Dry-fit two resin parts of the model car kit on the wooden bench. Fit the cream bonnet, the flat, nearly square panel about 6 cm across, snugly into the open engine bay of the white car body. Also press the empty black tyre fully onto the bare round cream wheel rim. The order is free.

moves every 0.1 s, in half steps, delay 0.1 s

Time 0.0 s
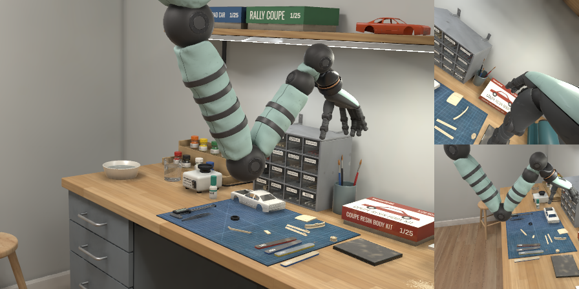C512 R586572647500600500576500565096t515488623i526605624m505606625r484606622l460602603e523585608

hold
Rm500498500
Rm500481499r501490501l500498501
Rm500456485r504458494l505476507
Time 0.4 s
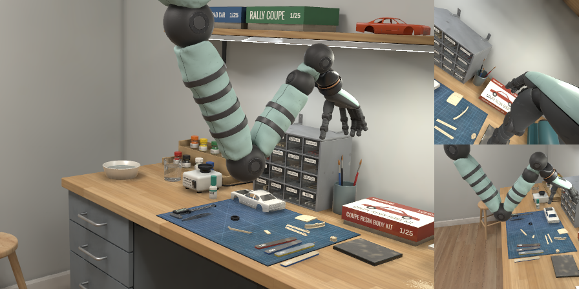C512 R586572647500600500576500565096t515488623i526605624m505605625r484606622l460602603e523585608

Rm500445462r505437467l511447495
Ri500499500m500460457r503450447l512440467
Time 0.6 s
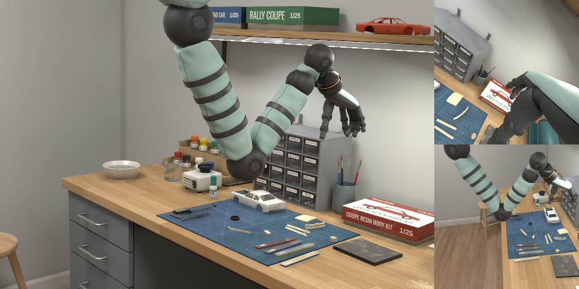C512 R586572647500600500576500565085t515488623i526605624m505571617r487576620l464586609e523585608

Rm500483470r501479458l507463454
Rr500497480l501491466
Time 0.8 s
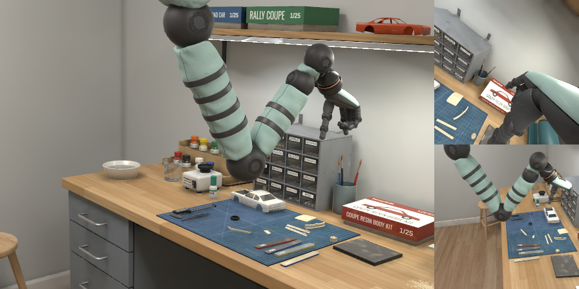C512 R586572647500600500576500565072t515488623i526604625m505545585r489540580l473539586e523585608

Ri500501500m500499494r500499493l499502485
Ri500499501m500500495r500500495l500501494
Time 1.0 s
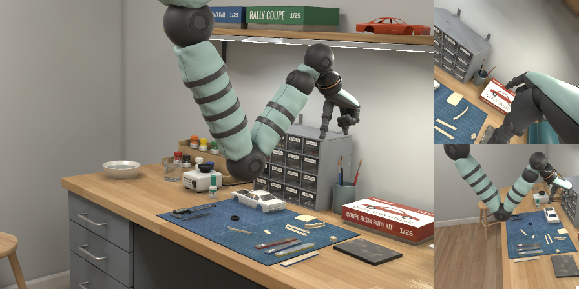C512 R586572647500600500576500565071t515488623i526604625m505543579r489540570l473537564e523585608

R498522513t500503501i499492501
R492558533t500507501i499488501
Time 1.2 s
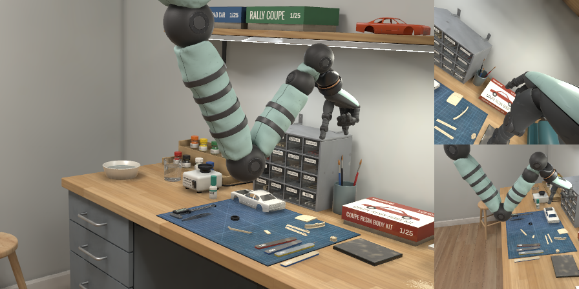C512 R587572647500600500576500565071t515488623i526604625m505543575r489540567l473538561e523585608

R487582546t500510501i499488500
R487586549500502500500t500511500i499490495
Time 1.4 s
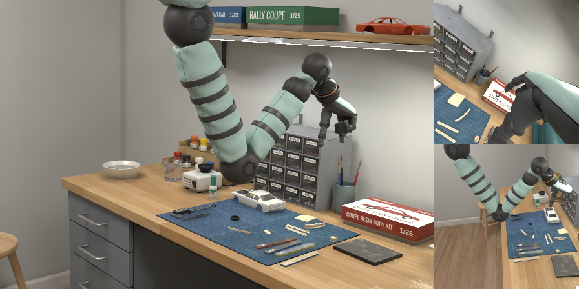C512 R585580652499600500576501565061t515493624i525594626m505543574r489540566l473538560e518587608

R488586547t500510498i499490491
R488586547t500510493i500495494
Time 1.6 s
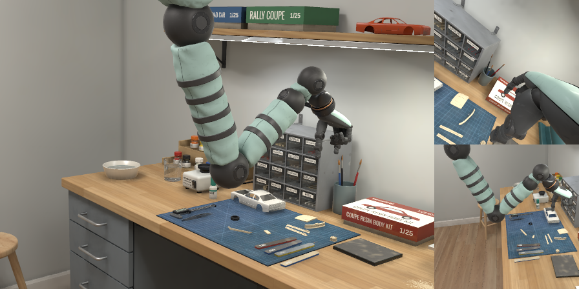C512 R584589657499600499577501564050t515500624i524587623m505543574r489540566l473538560e512589606

R490578543t500506494i500497495
R490566538502502499500t500505493
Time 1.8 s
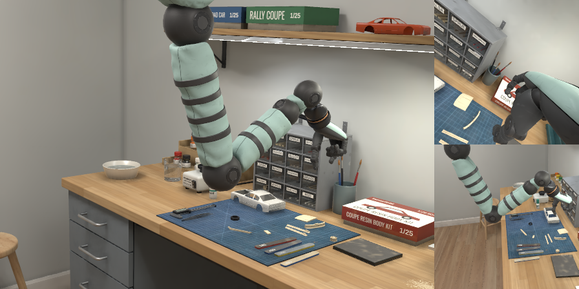C512 R583599662499600499577501564041t515507620i524583618m505543574r489540566l473538560e508591605

R491556532t500505500i500495498r500500499l500500499
R495544525500502497500t500501498i500500499r500500499
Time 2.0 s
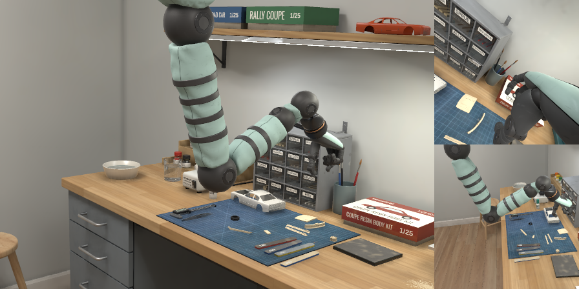C512 R582605666499600500577501564038t515510617i524582616m505543574r489540566l473538560e505591604

R497530518t500500498r500501500
R495524515r500500501e494504487
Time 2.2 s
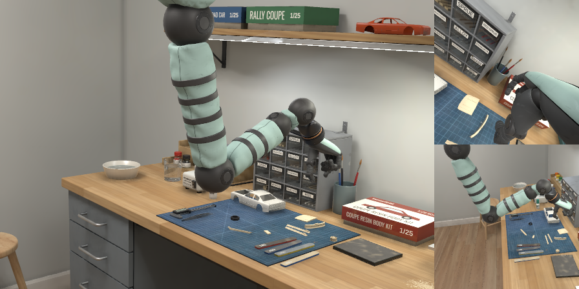C512 R582610668500600500578500563036t515511617i524580616m505543574r489540566l473538559e503592604

R495520512l500500501e494504484
R495520510501500502500e495502491
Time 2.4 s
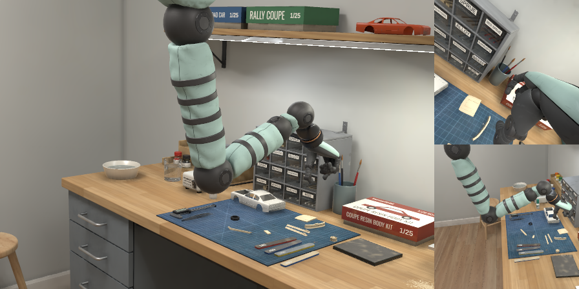C512 R581612670501600499578500563037t515511615i524582615m505543574r489540566l473538559e502592603

R495518515
R496520514
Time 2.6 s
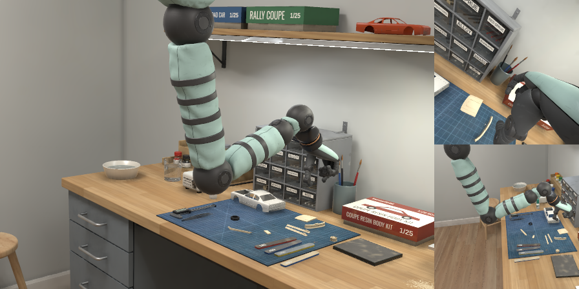C512 R581614671500600500578500563037t515511615i524582615m505543574r489540567l473538560e502592602

R495520512
R496528514
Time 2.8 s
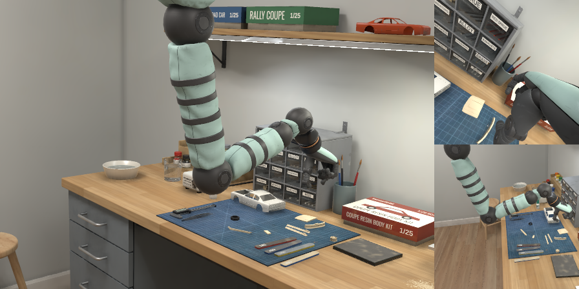C512 R580617672500600500578500563037t515511615i524582615m505543574r489540567l473538560e502592602

R494552526
R490568540
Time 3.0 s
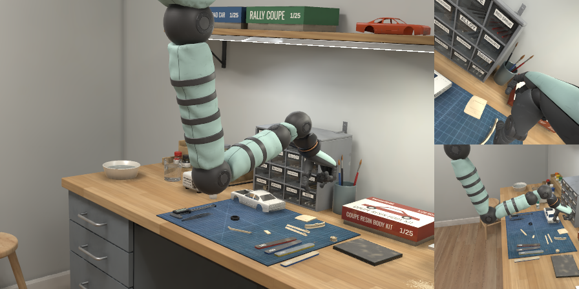C512 R580620674500600500578500563037t515511615i524582615m505543574r489540567l473538560e501592603

R490558535
R494538521
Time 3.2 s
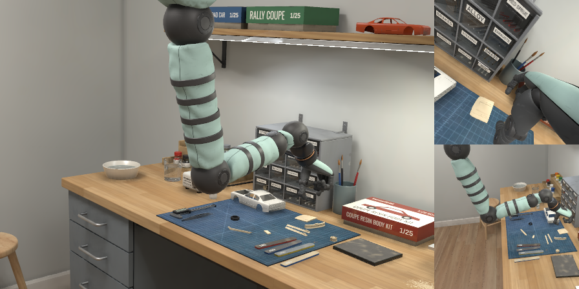C512 R579628679500600500578501563037t515511615i524582615m505543574r489540567l473538560e501592604

R498520510500502500500
hold
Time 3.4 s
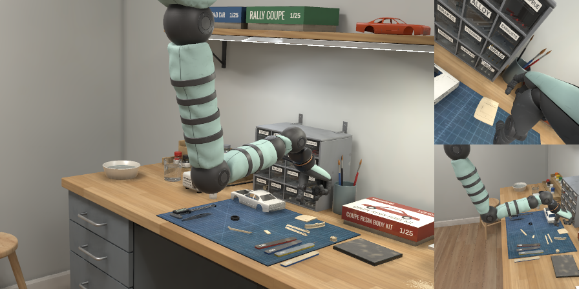C512 R578632680500600500578500563037t515511615i524582615m505543574r489540567l473538560e501592604

hold
hold
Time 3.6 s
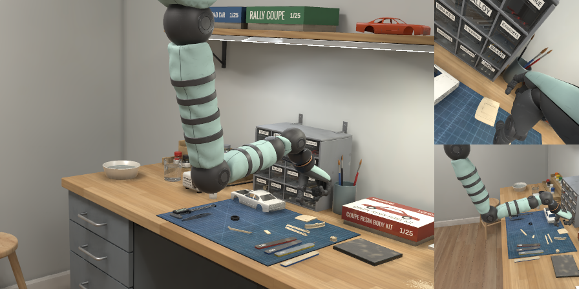C512 R578632681500600500578500562037t515511615i524582615m505543574r489540567l473538560e501592605

R498504501
R492526509
R485548516
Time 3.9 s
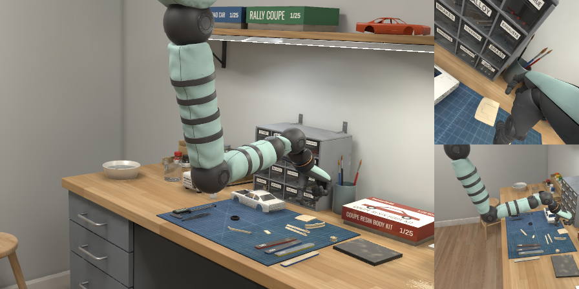C512 R578632681500600500578500562037t515511615i524582615m505543574r489540567l473538560e501592605

R488554513
R494548505
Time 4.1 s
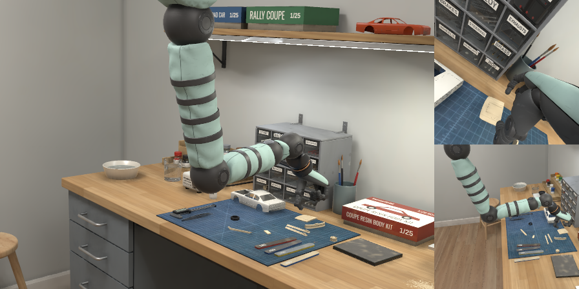C512 R577637683500600500578501563037t515511615i524582615m505543574r489540567l473538560e500592605

R497538503
R498530501
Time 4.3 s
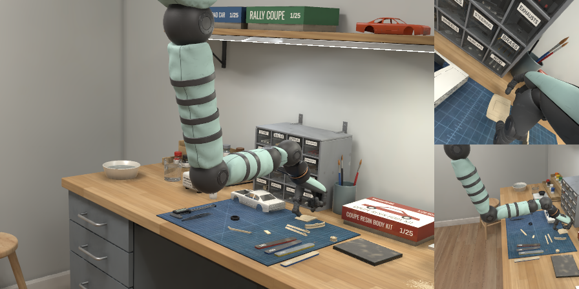C512 R576643683500600500578501562037t515511615i524582615m505543574r489540567l473538560e500592605

R500518500
R500520497t500503498i500498498
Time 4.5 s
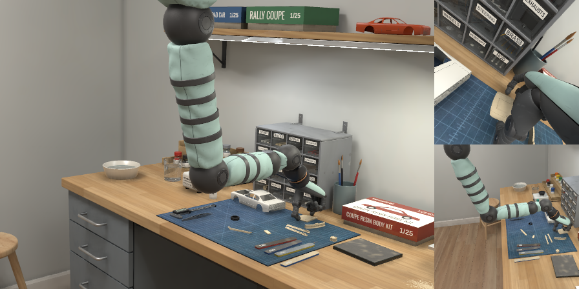C512 R576645684500600500578501563038t515510614i524582615m505543574r489540567l473538560e500592605

R500520497t501506494i500495494
Rt501507495i500495495
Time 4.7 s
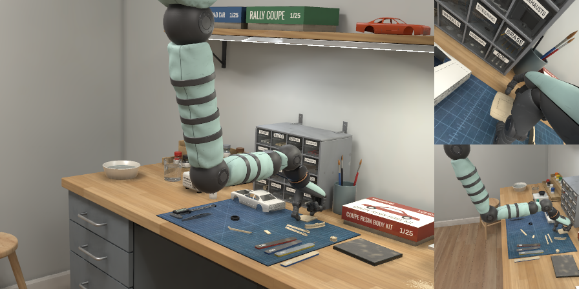C512 R576645684499600499578501563037t515510613i524581615m505543574r489540567l473538560e500592605

R500514500502500496500t500506498i500496497
Rt500502500i500498500r500500499
